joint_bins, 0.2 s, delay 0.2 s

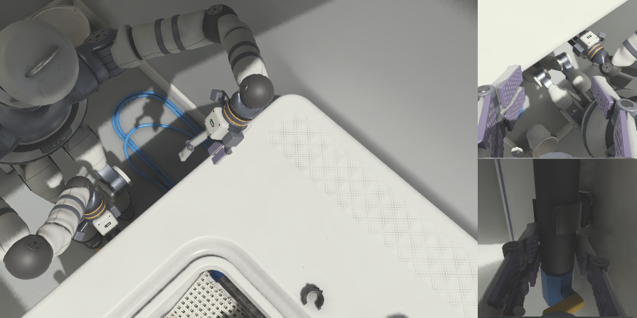R joints 122 2 47 129 -139 -81 54, 344 -44 608, 55 -2 -84, 84 -1 55, 37. L joints -35 127 -95 85 138 99 -163, 410 202 949, -20 -50 -84, -35 -77 54, 75. Torso joints 341. Camera 782 -109 1960, -27 33 -90, 70 71 5

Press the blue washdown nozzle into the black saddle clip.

128 128 128 128 128 128 128 110 128 128 128 128 128 128 128 160 128
